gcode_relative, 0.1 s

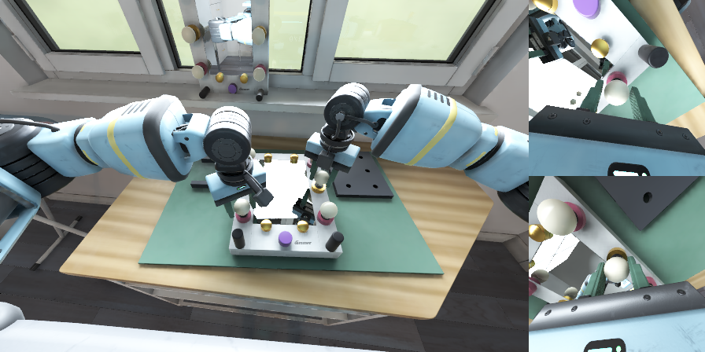R 557 -131 90, 0 0 -100, -50 -87 0, 38. L 450 76 89, 0 0 -100, -51 86 0, 47. Base. Camera 220 5 460, 67 5 -74, 7 -100 0

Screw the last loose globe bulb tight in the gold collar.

T1 G91 G1 X0.0 Y0.0 Z0.0 A0.1 B0.0 C-11.2 S35.3
T2 G91 G1 X0.0 Y0.0 Z0.0 A0.0 B0.2 C11.2 S47.2
